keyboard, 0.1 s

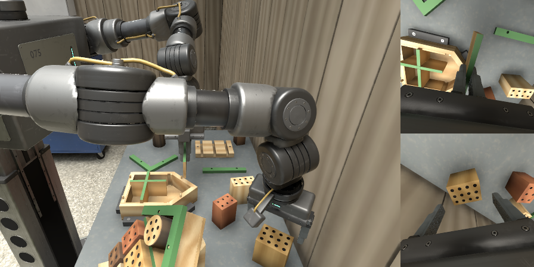R 170 425 367, 13 97 18, -84 1 55, 95. L -40 422 620, 0 100 0, 100 0 3, 7. Base. Camera 1392, 1 48 88, 100 -1 0

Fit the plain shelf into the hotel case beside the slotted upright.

L> a13 f2 s18 x7
